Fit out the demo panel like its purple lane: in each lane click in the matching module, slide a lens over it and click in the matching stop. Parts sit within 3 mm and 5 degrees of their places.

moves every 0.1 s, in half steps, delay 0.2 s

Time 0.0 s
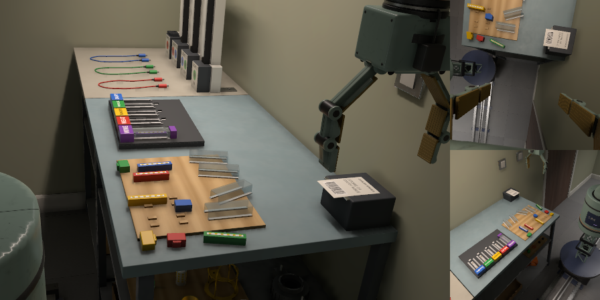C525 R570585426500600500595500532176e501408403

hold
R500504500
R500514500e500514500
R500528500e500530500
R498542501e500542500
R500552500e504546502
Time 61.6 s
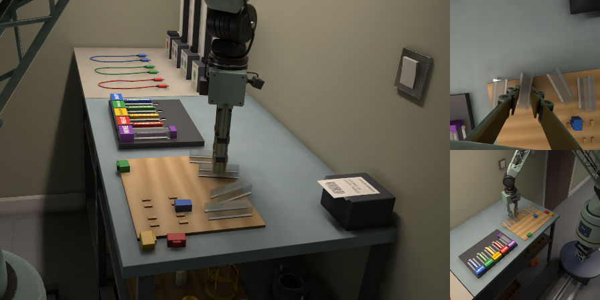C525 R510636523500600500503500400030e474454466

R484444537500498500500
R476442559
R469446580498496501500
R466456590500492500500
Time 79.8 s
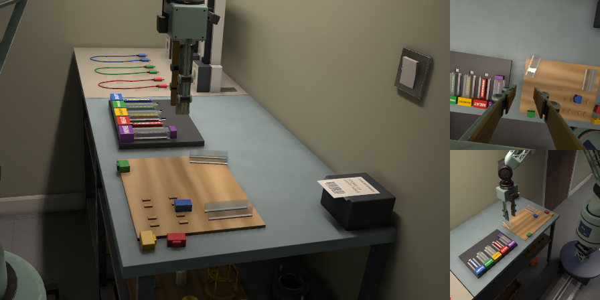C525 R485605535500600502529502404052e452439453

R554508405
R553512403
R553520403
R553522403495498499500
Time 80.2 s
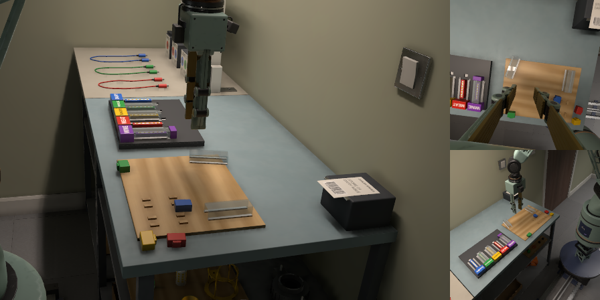C525 R496606515500600502529502404052e457434443

R552530406
R552536409
R547546413
R544556420
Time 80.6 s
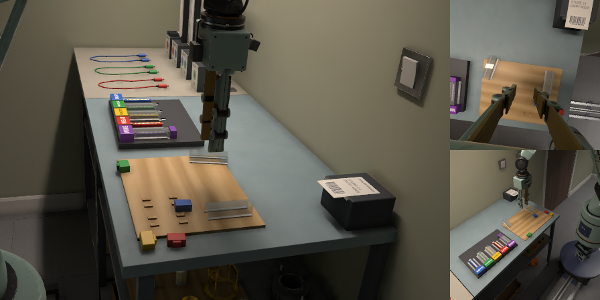C525 R506611495499600501530502405052e465433435

R533564437
R524564457
R512552477
R507540489
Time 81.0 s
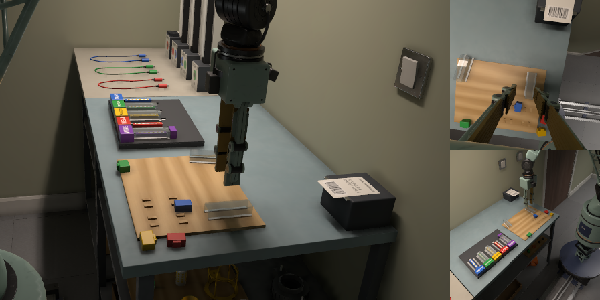C525 R514623479499600501530501405052e475437436

R502522496
hold
hold
hold
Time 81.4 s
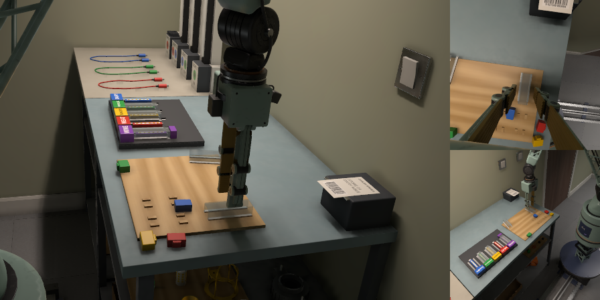C525 R516630477500600500530500405052e479440439

R500514500
R498526501
R500528500
R500520500
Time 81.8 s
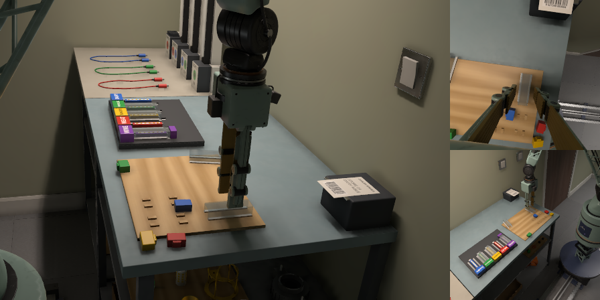C525 R516632477500600500530500405052e480442441

R500512500
R500508500
hold
hold
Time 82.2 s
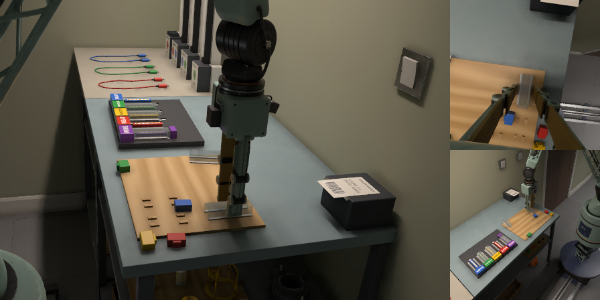C525 R516636477500600499530499405052e482444443

R500500500500500500476
hold
hold
hold
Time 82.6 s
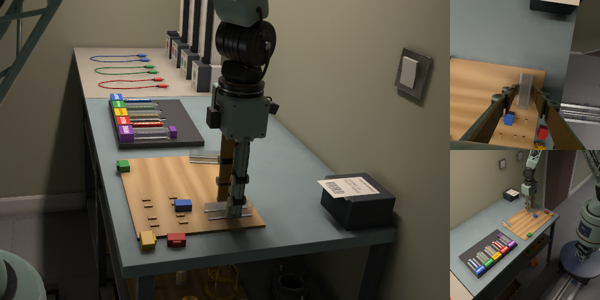C525 R516636477500600500530500405050e482444443

hold
R500500500500500500495
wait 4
R499480505
R496460516
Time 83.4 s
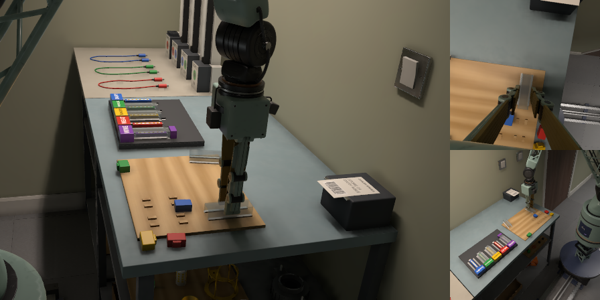C525 R516636477500600500530500405030e482444443

R487446537
R483446563
R476450583501500502500
R470458593
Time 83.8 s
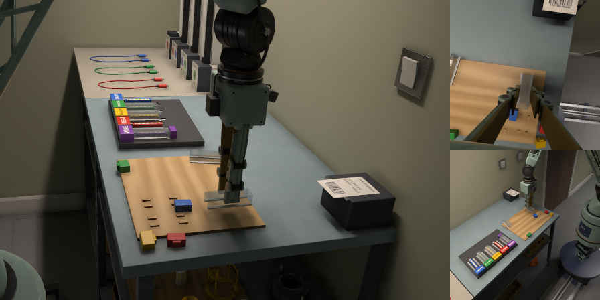C525 R514627483501600500530500405030e474439441

R469468598
R468474601
R469480603503502501500
R467486604
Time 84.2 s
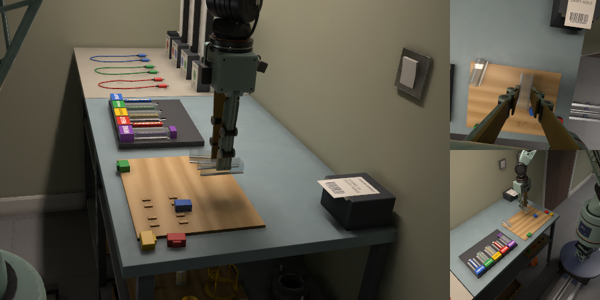C525 R508619502501600499530499405030e466439447

R468488606
R468492606
R468496606
R467498604
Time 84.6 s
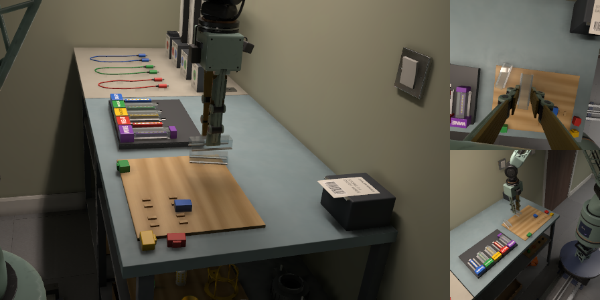C525 R502615524501600498529498404030e462444458

R467502604
R468504606
R468510606
R469514603
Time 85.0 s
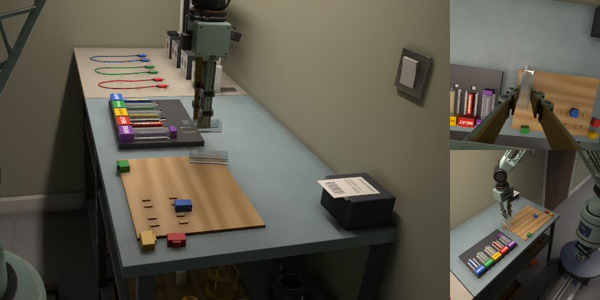C525 R495614546501600498529498404030e459451470

R469518603505502501500
R469524603
R470532600
R473540594
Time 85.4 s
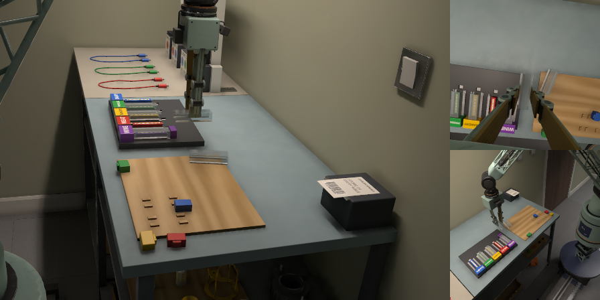C525 R489617568500600498528498404030e456462483

R479548576
R483550556
R491546533
R496536516504500500500
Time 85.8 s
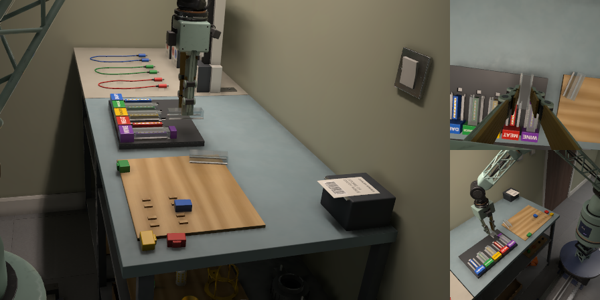C525 R484625585500600498528498404030e455474496

R499522503
hold
hold
hold
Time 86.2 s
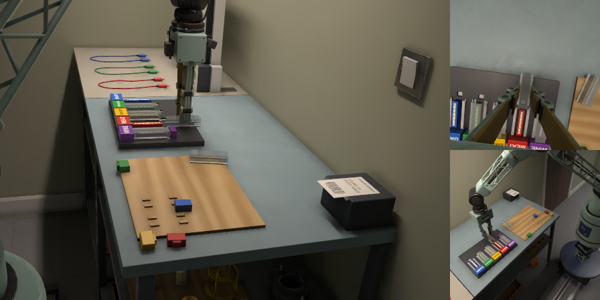C525 R483632589500600500528500404030e455477498

R498506501
R493508499
R489508497
R486502496
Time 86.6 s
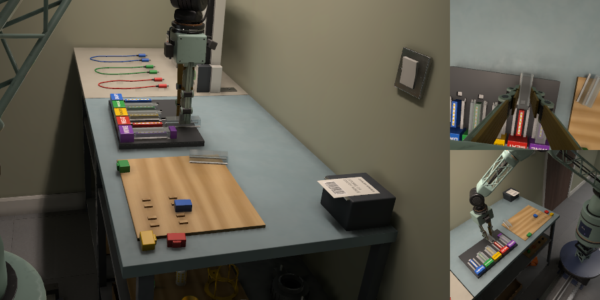C525 R482632589500600500528500404030e455477498

R486500496
R488500495
R494500497
hold
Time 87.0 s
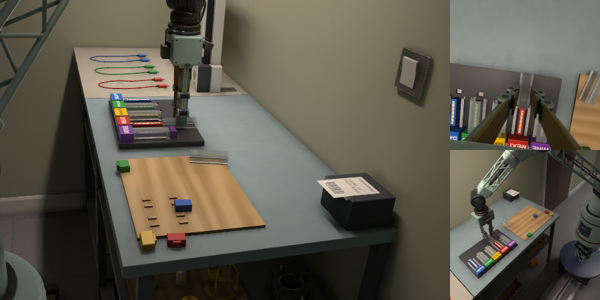C525 R480633588501600500528500404030e453476498

hold
hold
R484500496
R466500489
